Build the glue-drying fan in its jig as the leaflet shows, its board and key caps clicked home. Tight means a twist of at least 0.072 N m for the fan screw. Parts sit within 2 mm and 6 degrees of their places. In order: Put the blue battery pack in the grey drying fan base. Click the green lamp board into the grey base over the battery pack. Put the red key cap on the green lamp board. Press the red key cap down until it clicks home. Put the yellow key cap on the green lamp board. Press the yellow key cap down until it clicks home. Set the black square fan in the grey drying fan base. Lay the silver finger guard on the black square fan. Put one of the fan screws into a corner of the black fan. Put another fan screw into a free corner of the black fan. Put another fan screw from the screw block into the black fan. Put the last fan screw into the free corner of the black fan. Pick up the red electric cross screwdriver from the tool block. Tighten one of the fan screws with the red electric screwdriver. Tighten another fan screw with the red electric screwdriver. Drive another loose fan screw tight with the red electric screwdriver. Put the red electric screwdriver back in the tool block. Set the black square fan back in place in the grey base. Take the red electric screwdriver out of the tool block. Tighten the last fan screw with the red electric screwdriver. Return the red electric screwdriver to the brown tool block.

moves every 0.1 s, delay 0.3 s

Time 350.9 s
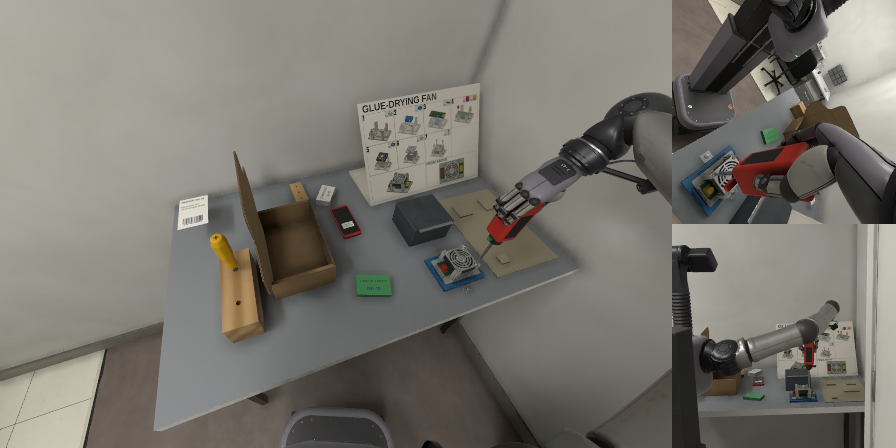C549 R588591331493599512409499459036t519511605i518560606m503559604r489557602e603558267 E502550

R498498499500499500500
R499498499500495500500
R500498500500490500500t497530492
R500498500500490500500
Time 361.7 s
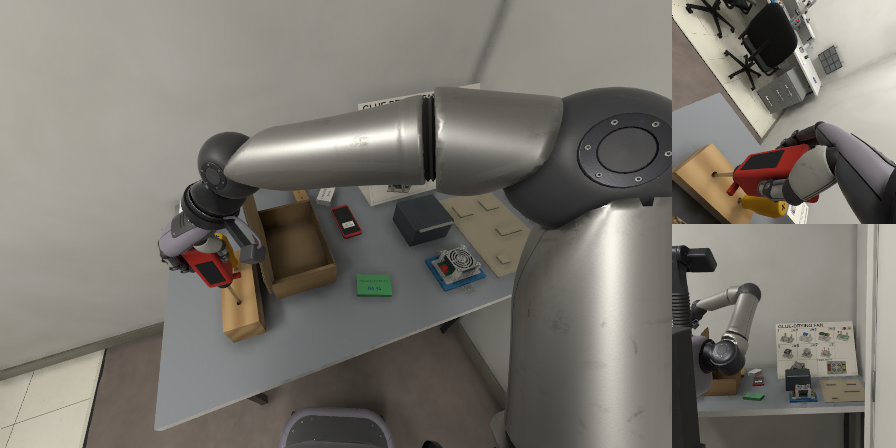C549 R451590303495599516404500470036t512510605i517559606m504559604r490559602e544528286 E502550

R501539501
R498531504t506532493r500496499
R500513501
R501505497t500531492
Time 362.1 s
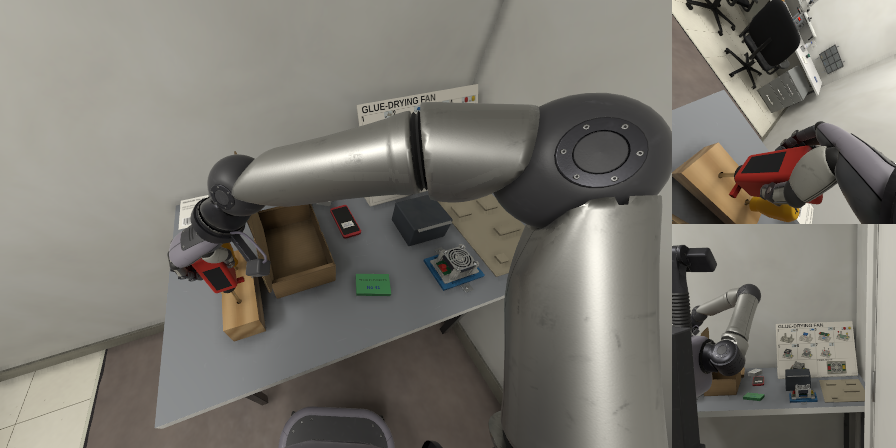C549 R452599303495599516404500471037t511510604i517558605m504559604r490560602e542530288 E502550

hold
hold
hold
Rt501531493m500493498
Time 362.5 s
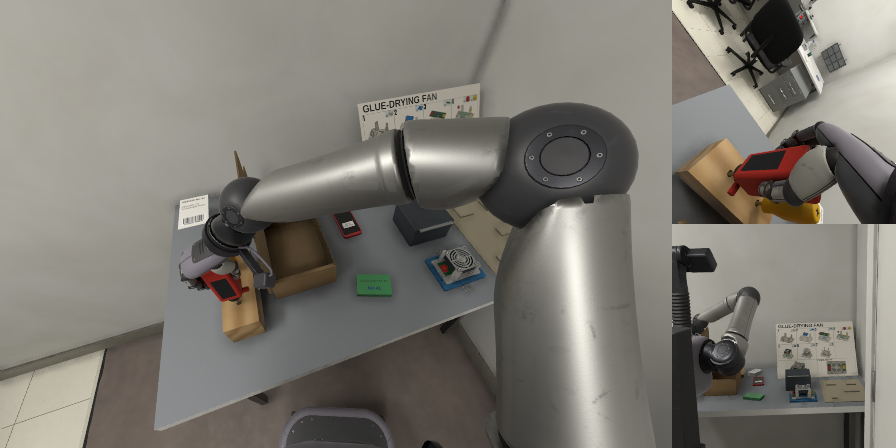C549 R452603303495599516404500471036t510510604i517558605m504560604r490560602e542531289 E502550

hold
R500500500t500516498i500490498m500496499r500498500
Rt501500500i500500501m501500500r500499500
Rt501499500i500502500m500501500r500501500
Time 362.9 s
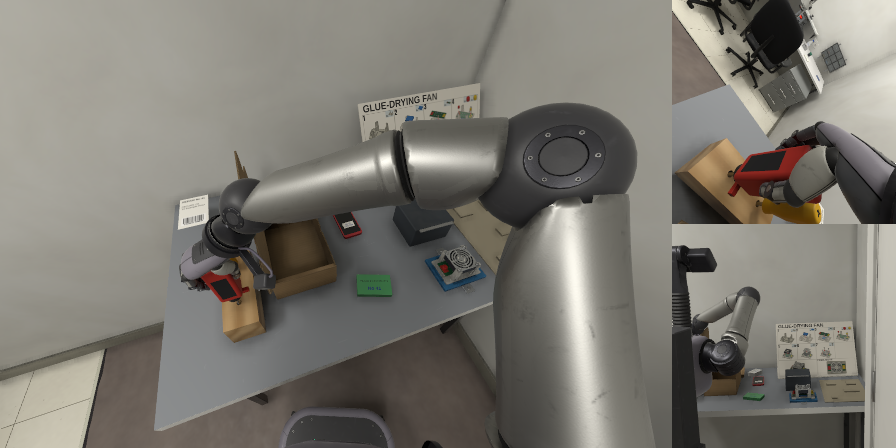C549 R452603303495599516404500471036t509510604i517558605m503560605r490561602e542531288 E502550

R500500500t500498500i500503500m500503500r500503500
Rt500497499i500503499m500504499r500504500
R499499499t501494499i500510499m500508500r500509500
R499497499t502491500i500516500m500514501r500513500
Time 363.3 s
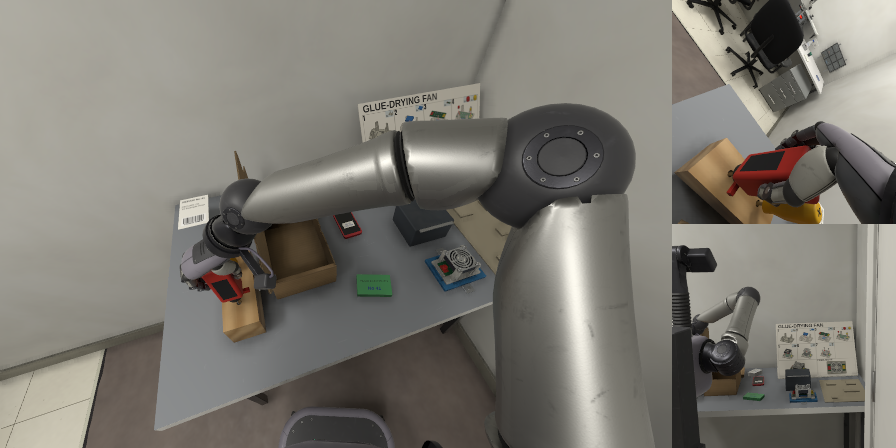C549 R452603303495599516404500471041t510507604i517561606m504562605r489562602e542531289 E502550

R500495499t502495501i500513500r500512500
R500489499t502499501
R500482499
R499473500
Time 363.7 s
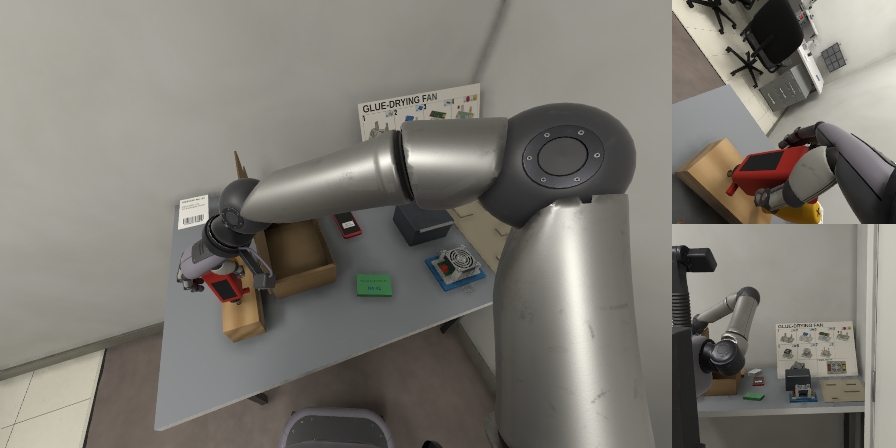C549 R451602303495599516404500471063t511500604i517575606m504575605r489575603e542531288 E502550

R500465500
R500460500
R500460499
R499465499
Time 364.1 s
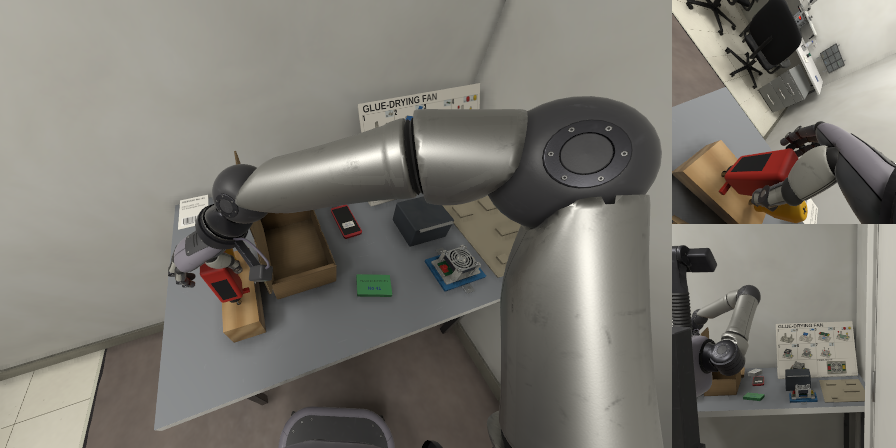C549 R452594303495598516404500471063t512501605i517577605m504577606r489578603e543529286 E502550

R499473499
R499482500
hold
hold
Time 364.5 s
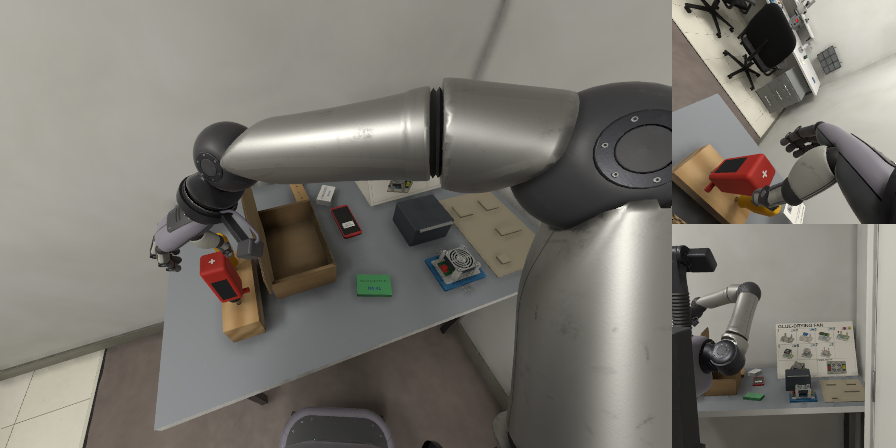C549 R451582303495598517404500471063t512501605i517577605m504577606r489578603e545526284 E502550

hold
hold
hold
hold
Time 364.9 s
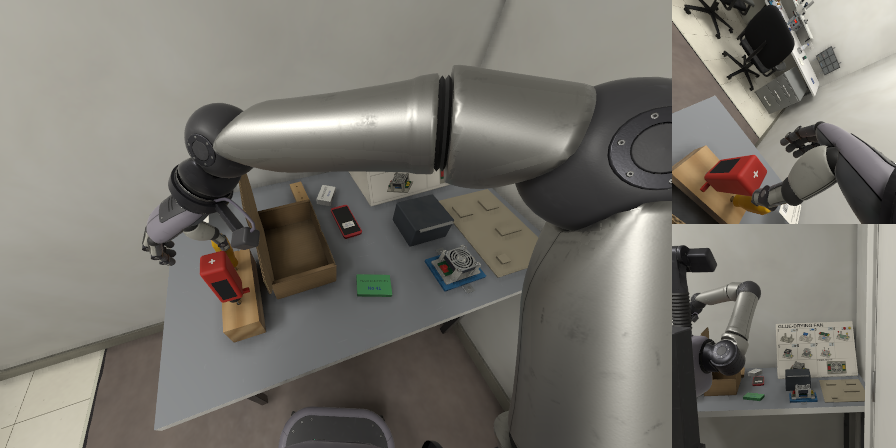C549 R451580303495599516404500471063t512501605i517577605m504577606r489578603e545525283 E502550

hold
hold
hold
hold
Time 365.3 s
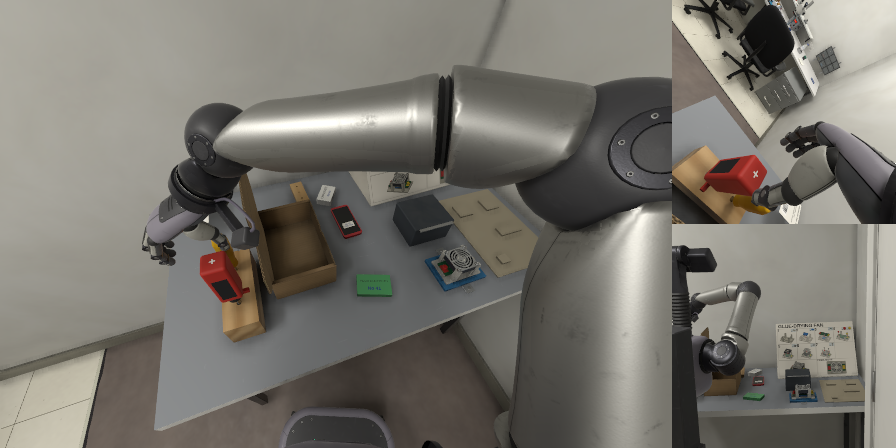C549 R451580303495599516404500471063t512501605i517577605m504577606r489578603e545525283 E502550

hold
hold
hold
hold
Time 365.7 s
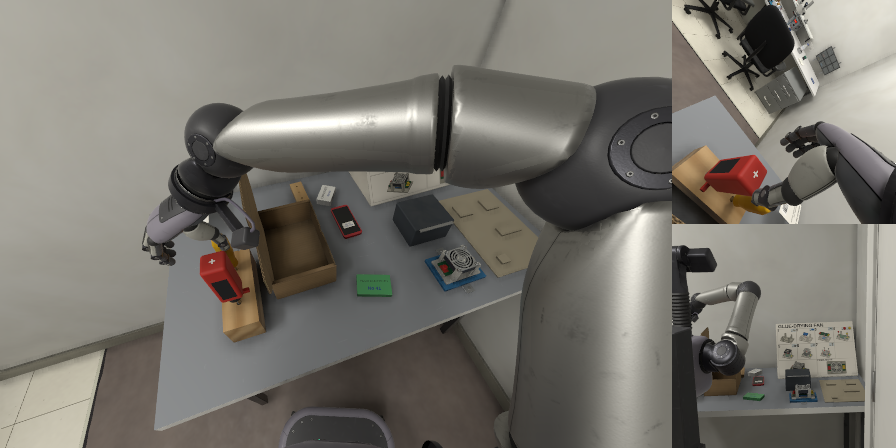C549 R451580303495599516404500471063t512501605i517577605m504577606r489578603e545525283 E502550

done
